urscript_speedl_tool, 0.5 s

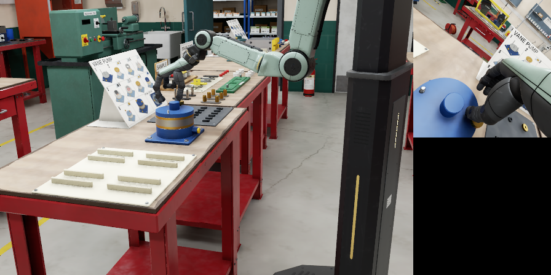R -150 364 1644, -10 99 3, -95 -10 30, 45, tips 31 22 149, 31 86 150, 9 85 150, -13 48 80. Base. Camera 490, -1 30 95, 100 2 0

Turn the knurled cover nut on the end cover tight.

speedl(in_tool([-0.032, -0.028, -0.002, 0.00, 0.00, 0.00]), a=5)
rq_move(178)
set_thumb([-0.018, 0.006, -0.002])
set_index([0.000, 0.000, 0.000])
set_middle([0.000, 0.000, 0.000])
set_ring([0.000, 0.000, 0.000])
set_base([0.001, 0.000, -0.002])
